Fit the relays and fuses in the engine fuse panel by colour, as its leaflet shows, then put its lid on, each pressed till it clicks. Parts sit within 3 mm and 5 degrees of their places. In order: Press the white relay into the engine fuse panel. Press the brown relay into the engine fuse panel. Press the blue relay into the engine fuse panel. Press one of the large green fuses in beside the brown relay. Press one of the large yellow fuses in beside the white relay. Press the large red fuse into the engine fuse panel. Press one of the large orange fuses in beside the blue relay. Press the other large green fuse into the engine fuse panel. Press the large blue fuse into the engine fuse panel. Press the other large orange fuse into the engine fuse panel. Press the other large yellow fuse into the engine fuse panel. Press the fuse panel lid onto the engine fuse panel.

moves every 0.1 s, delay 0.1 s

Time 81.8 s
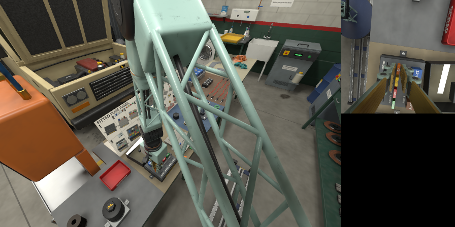C543 R478699348500600500419500559016e492501320

R524484518499517500500
R538491527499525500500
R547495534500532500521
R553500539500536500500
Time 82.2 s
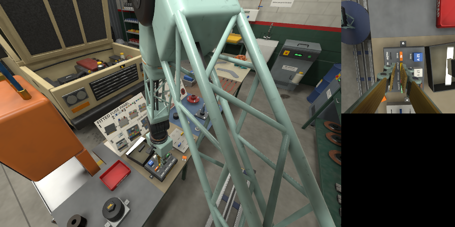C543 R488693355500600500435500576016e502496321

R555504540500538499500
R555508541501538499500
R555512539501537499500
R553515537501535498500
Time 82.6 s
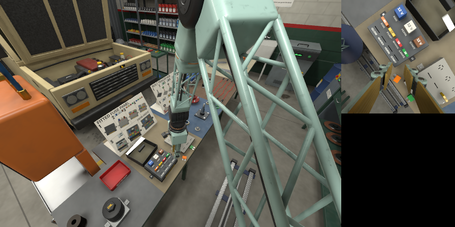C543 R510694372499600499485501599037e521500330

R549517535502533498500
R541517531502529498500
R535516525502524498500
R528514520502519498500
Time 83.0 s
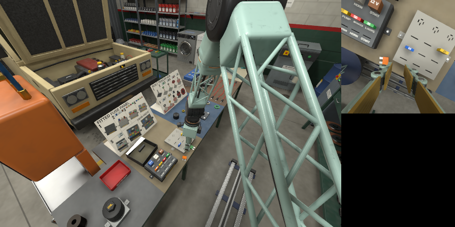C543 R531700387498600498534502594037e537509340

R521512515502514498500
R513510510502508498500
R505509505502504498500
R501506501
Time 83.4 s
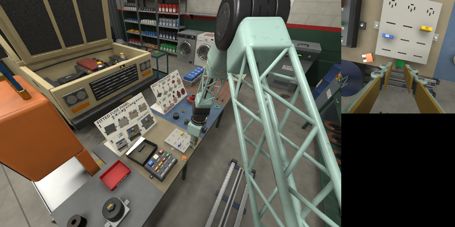C543 R540705394499600499554501584037e543514344

R500502500501500499500
R500500500
hold
hold
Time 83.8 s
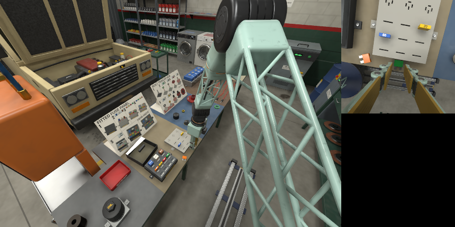C543 R541707395500600500555500583037e543516345

R500507500
R500513500
R500514500
R500509500
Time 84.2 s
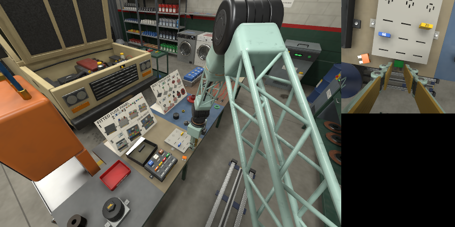C543 R541710395500600500555500583037e543518346

R500504500
R500502500
hold
R500500500500500500463
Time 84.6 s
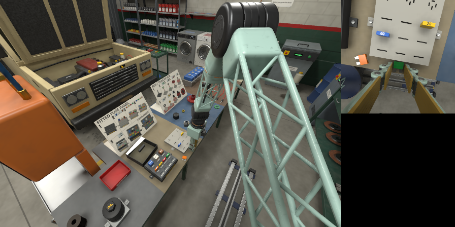C543 R541712395500600500555500583037e543520347

hold
hold
hold
hold
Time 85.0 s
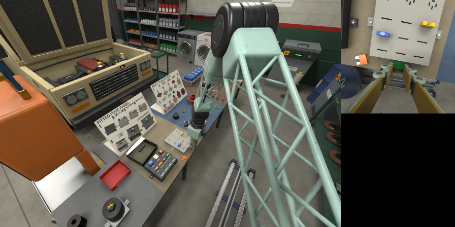C543 R541712395500600500555500583029e543520347

hold
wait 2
R500493500
R500487500
R498482502500498500500
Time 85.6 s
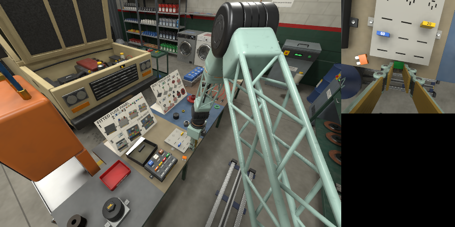C543 R541711395500600500555500583028e543519347

R495482506499495500500
R489484514499490500500
R484489519499486500500
R484500520500485500500
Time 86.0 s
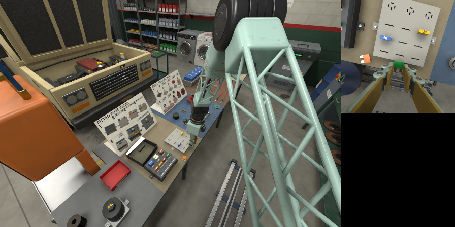C543 R539704398500600500548500588028e542514344

R487509516500488500500
R493513510501493501500
R497510504
R500505501502499501500
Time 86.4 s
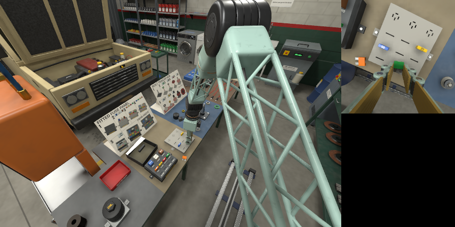C543 R533706404501600498532501595028e538519347

R500501500
hold
hold
R500501500500500500510
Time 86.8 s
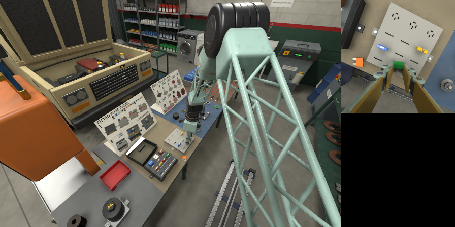C543 R533707405500600500531500595028e538520347

R500500500500500500509
hold
hold
hold
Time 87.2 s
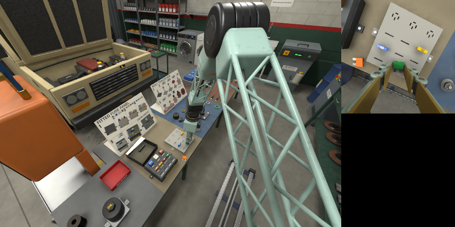C543 R533707405500600500531500595037e538520347

hold
R493501502
R487501504500501499500
R486501505
R489501504
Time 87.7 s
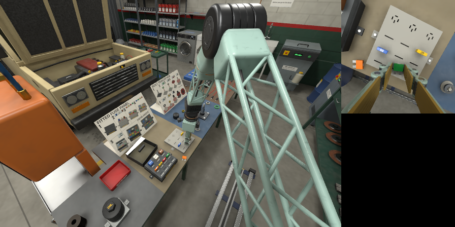C543 R530708405500600500532500595037e536520347

R495501503
hold
hold
R500501500500500501463
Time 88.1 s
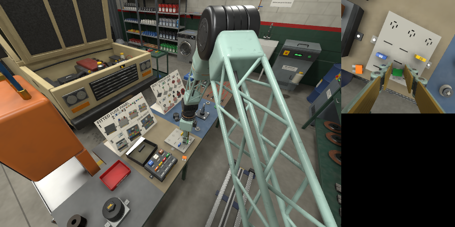C543 R527708407501600500532500595037e534521348

hold
hold
hold
hold
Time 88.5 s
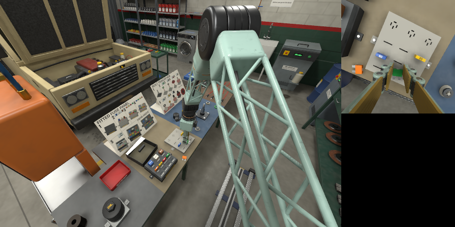C543 R527708407500600500532500595029e534521348

hold
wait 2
R500492499
R499484498499501501500
R495478490495501505500
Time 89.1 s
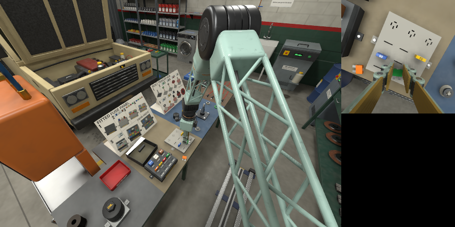C543 R527707406500600500532500595028e534520347

R491481482491500510500
R487485476489500516500
R484488473488500521500
R483491473489499525500
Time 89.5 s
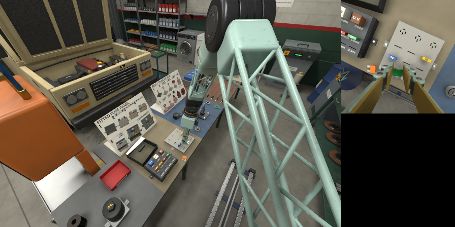C543 R524698400489599491532512594028e539515344

R484492473491498528500
R485493473495498531500
R485494475499499532500
R486495477503500532500
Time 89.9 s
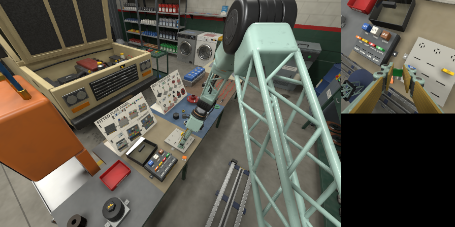C543 R517695387457588480522532592028e552518346

R487496478506501531500
R488497479509503530500
R488498478511505528500
R488498478513507527500
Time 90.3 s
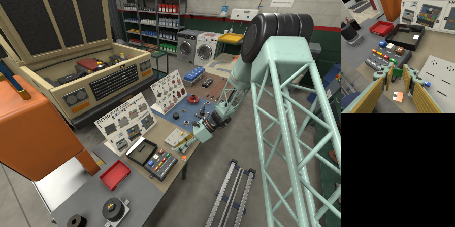C543 R511693378425565487509530595028e569526350

R488499478514509525500
R488501478514511523500
R487502477514513521500
R487503476514516518500
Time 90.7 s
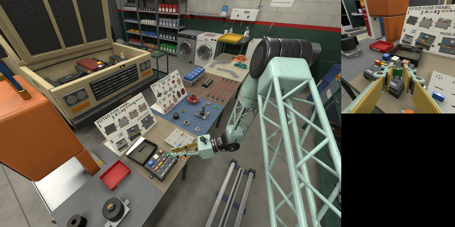C543 R505692368408538508514513598028e582543355

R487503476512517516500
R487504476510517513500
R487506477508517512500
R488507477507516510500
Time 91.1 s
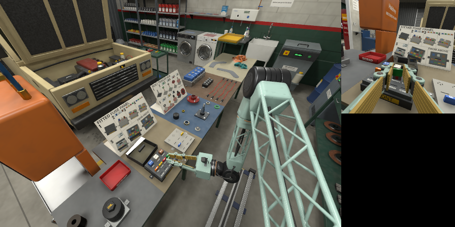C543 R500693358408515535536501593028e586568362

R489508479506516509500
R491508482504514507500
R494509488502509505500
R497508494502504503500
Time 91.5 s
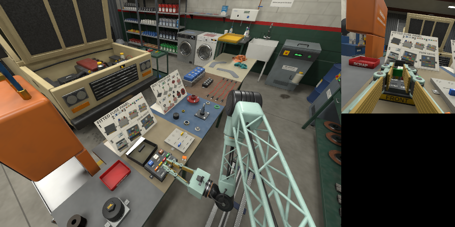C543 R495696349417503555555499583028e577596368

R499505498
hold
hold
R500502500499501500500
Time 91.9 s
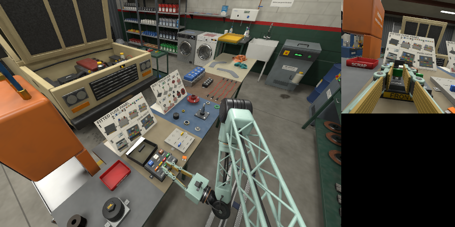C543 R495698348419500558558499581028e573604369

R500504501
R500504501
R500503500
R500503500
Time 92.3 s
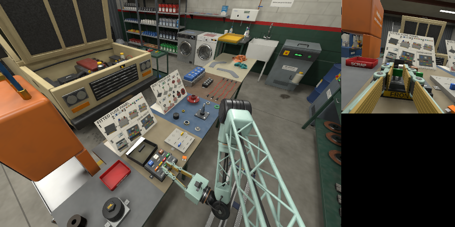C543 R495699348419500559559500581028e573605369

R500503500
hold
hold
R500504500
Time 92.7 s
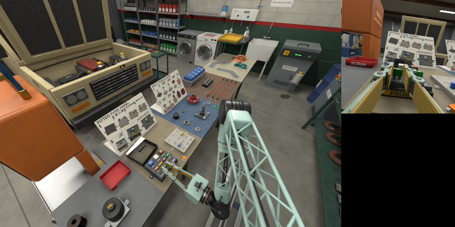C543 R495700348419500559559500581028e573606369

R500507500
R500509500
R500509500
hold
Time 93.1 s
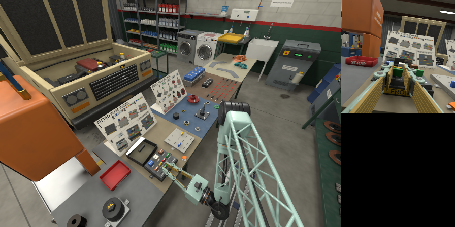C543 R495702348419499559559500581028e573609369

R500504500
R500501500
R500499500
hold
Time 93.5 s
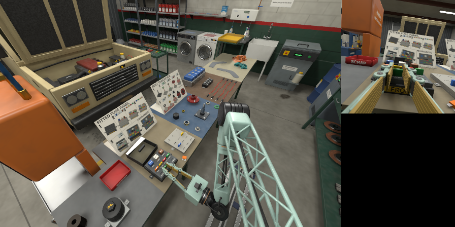C543 R495703348419499559559500581028e573609369

hold
R500499499500500500510
R500499499500500500508
hold
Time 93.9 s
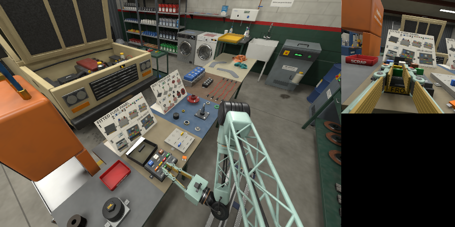C543 R494703348419501559559500581028e573608369

hold
hold
hold
R500494500
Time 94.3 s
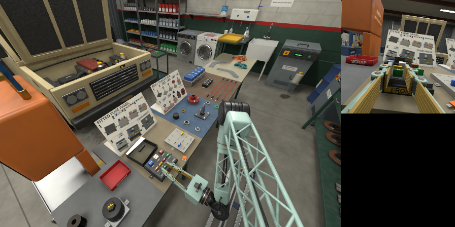C543 R495702348419500559559500581036e573608369

R500487501
R501483502501498499500
R501483504502496498500
R504486510505490494500
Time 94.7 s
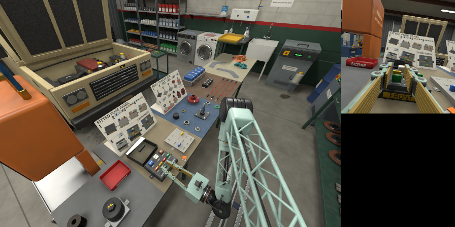C543 R495697348419501558558499581036e573603369

R506491516508483489485
R509494519508480486500
R509495520506479484500
R509495520505478483500
